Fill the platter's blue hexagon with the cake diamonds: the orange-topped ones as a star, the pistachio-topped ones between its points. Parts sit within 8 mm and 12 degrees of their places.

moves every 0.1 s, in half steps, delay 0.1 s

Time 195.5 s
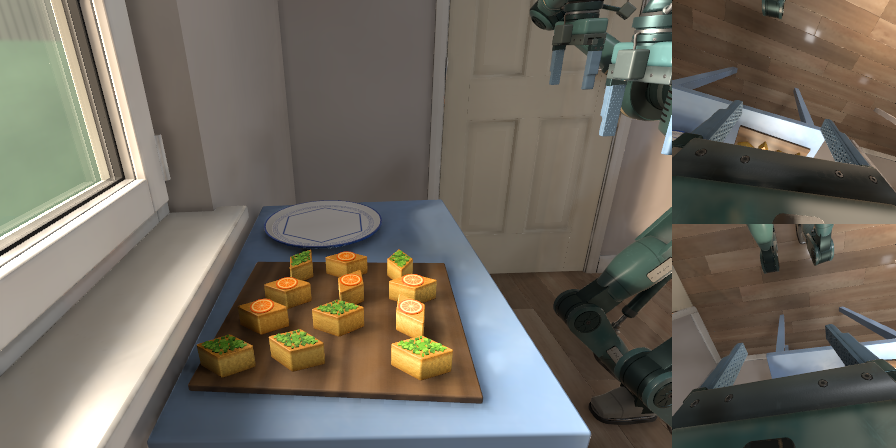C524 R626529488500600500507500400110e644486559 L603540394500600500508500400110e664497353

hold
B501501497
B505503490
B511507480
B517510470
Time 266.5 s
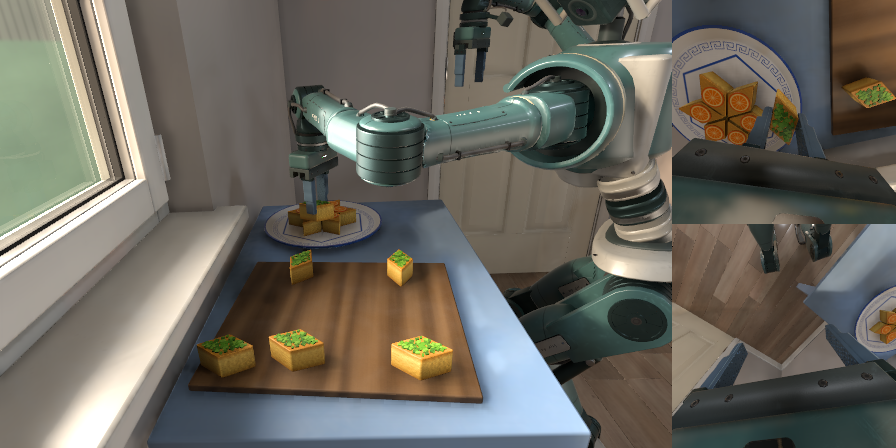C524 R583529528500600500435500424110e646486566 L485583454500600500449500414033e514534385

hold
hold
hold
L500500500
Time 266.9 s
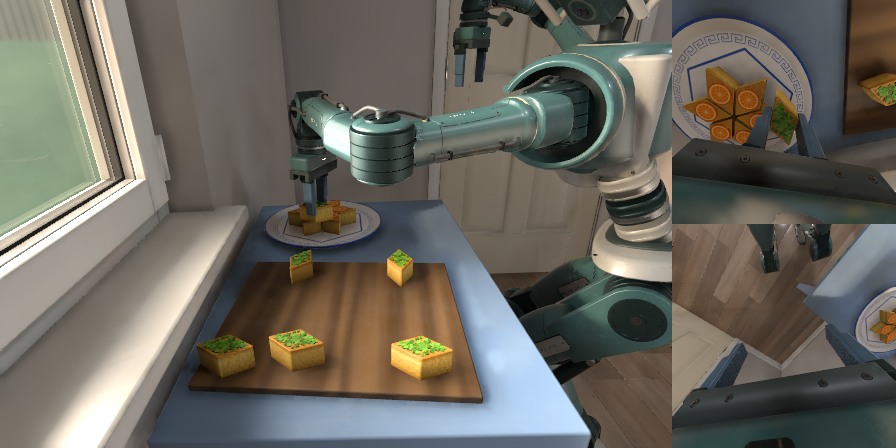C524 R584529528500600500435500424110e646486566 L485585457500600500449500414033e512535388

L499512502
L501534502
L502548501
L500546500
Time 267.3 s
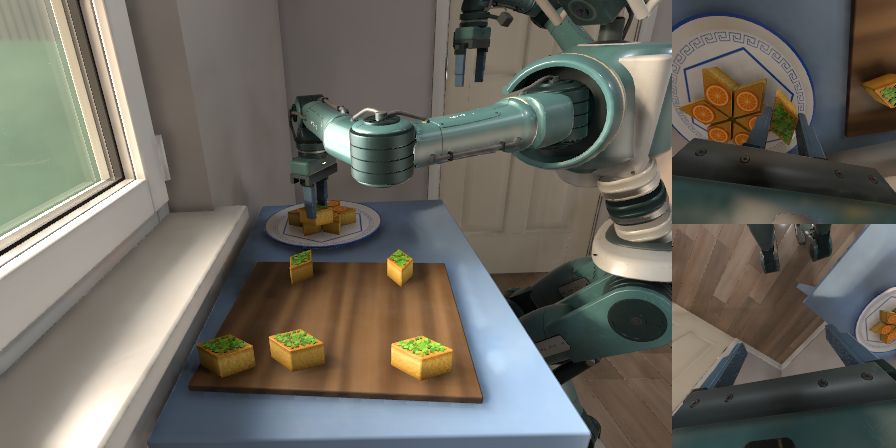C524 R584529528500600500435500424110e646486566 L485588458499600500449500414033e512536388

L500536500
L500524500
L500512500
hold
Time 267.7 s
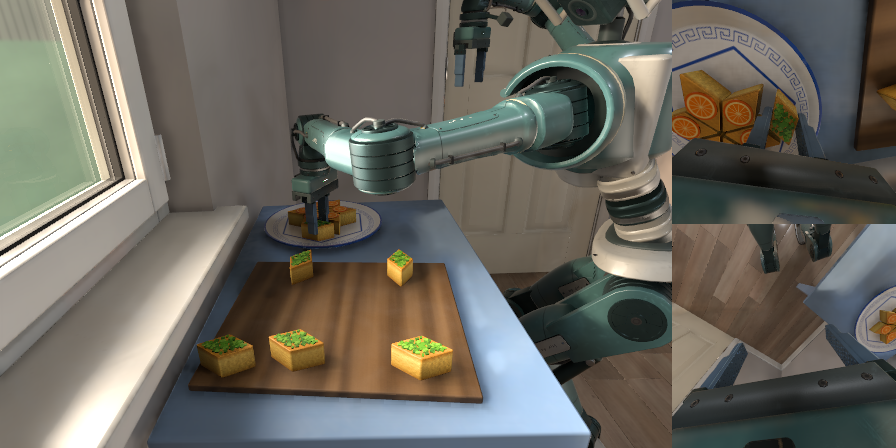C524 R583529528500600500435500424110e646486566 L485596458500600500449500414033e513539388

L500502500
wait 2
L500502500501502498513
hold
L500502500500500500500
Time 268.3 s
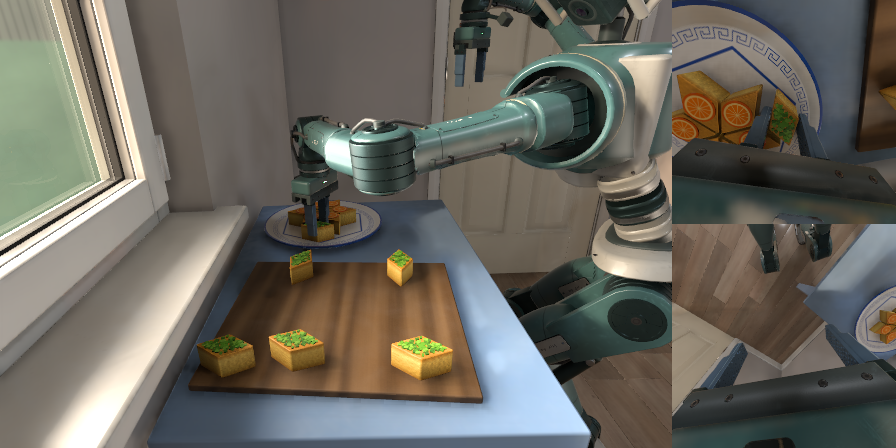C524 R584529528500600500435500424110e646486566 L485597458500600500448500415041e513539388

hold
L500484500
L500454500e498480499
L497446495
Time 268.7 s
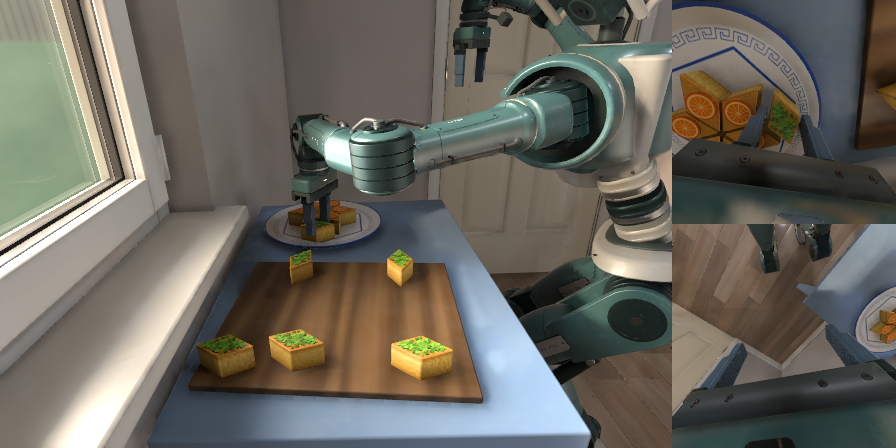C524 R583529528500600500435500424110e646486566 L485595458500600500448500414046e513539388

L492462485
L480482467499500498500
L466496446
L464510444500500500500
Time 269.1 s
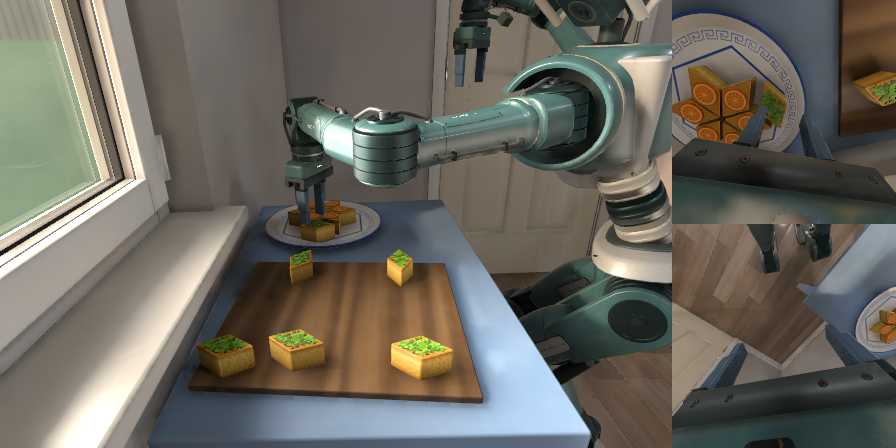C524 R583529528500600500435500424110e646486566 L482587452501600500448500415046e513535386

L478522462
L490534485
L497546497
L503542505
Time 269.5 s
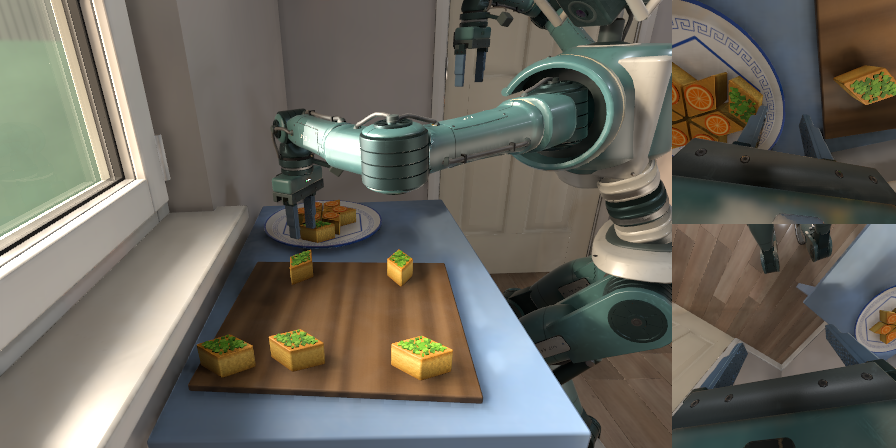C524 R584529528500600500435500424110e646486566 L477593445501600500448500414046e516536381

L509520513
L512502516
L510498515
L505500510
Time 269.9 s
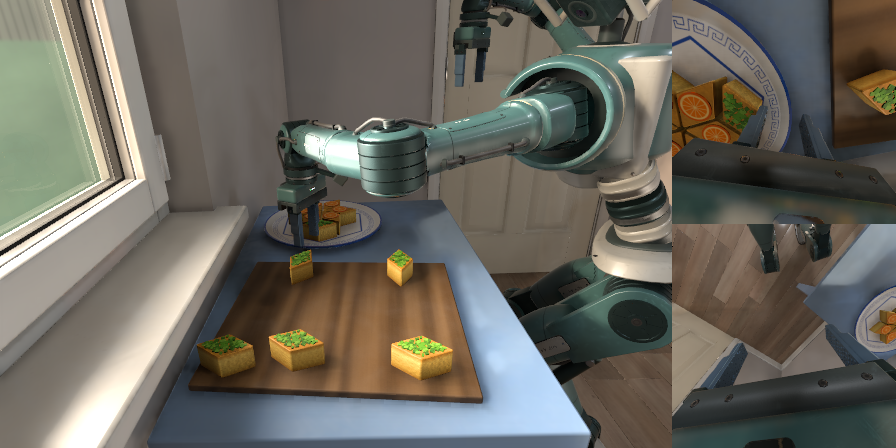C524 R584529528500600500435500424110e646486566 L479597448501600500448500414046e515538382

L503500505
hold
hold
L499472498
L497444495
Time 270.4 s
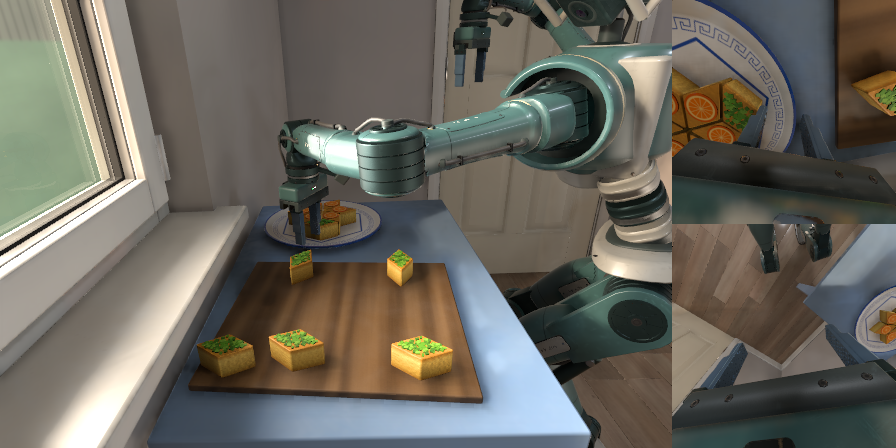C524 R584529528500600500435500424110e646486566 L480597449501600500448500414046e515538383

L504440493499502502500
L514452487499506502508
L530466475500512500500
L548480464500518500500
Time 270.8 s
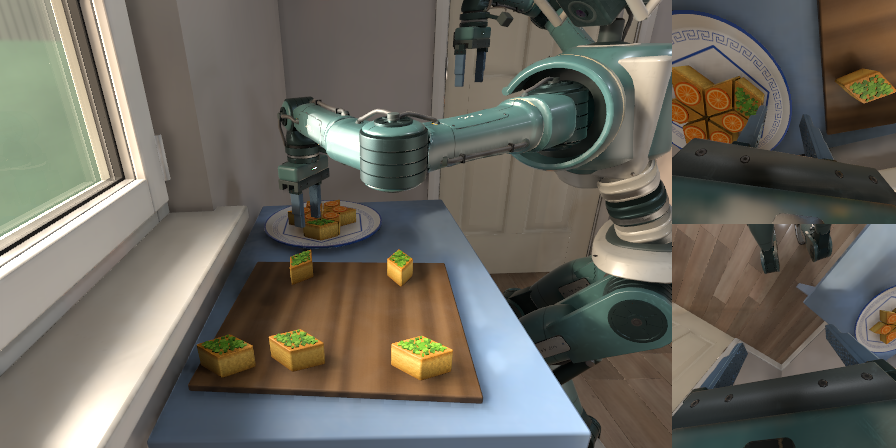C524 R584529528500600500435500424110e646486566 L481586447499600500446500416051e516535381

L567492449500524500500
L577500437500528500500
L580502432499532498500
L583502430499532498500
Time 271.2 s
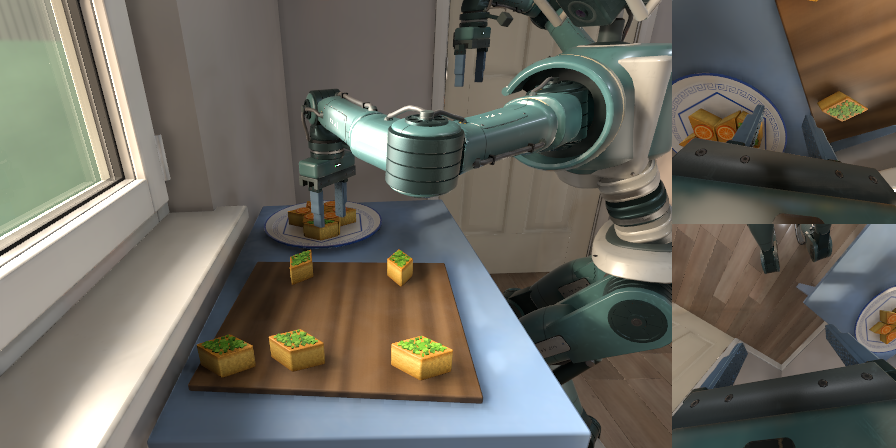C524 R583529528500600500435500424110e646486566 L494583437499600500433499426054e524533368

L583500430500532500500e577488429
L580500432500532500500e586490435
L572500440501528498500e582496447
L561502447499524498500
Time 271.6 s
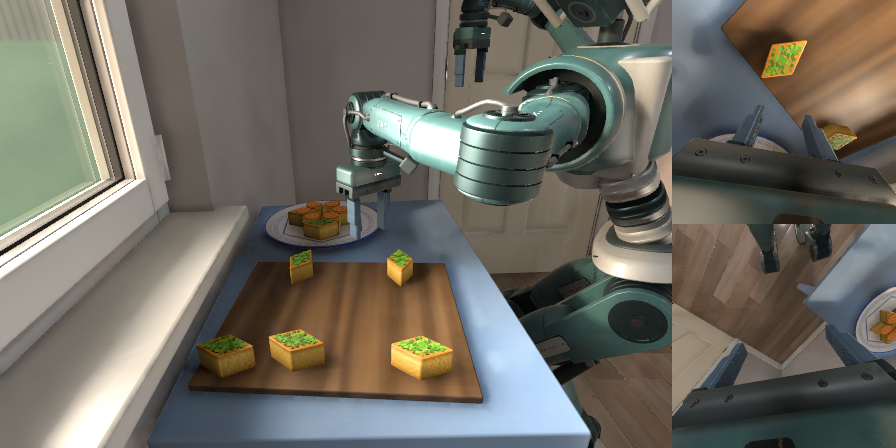C524 R584529528500600500435500424110e646486566 L513583421499600500417499445054e542530352

L545502461498518499500
L530500475498510499500
L514500487501504498500
L504500495501502498500
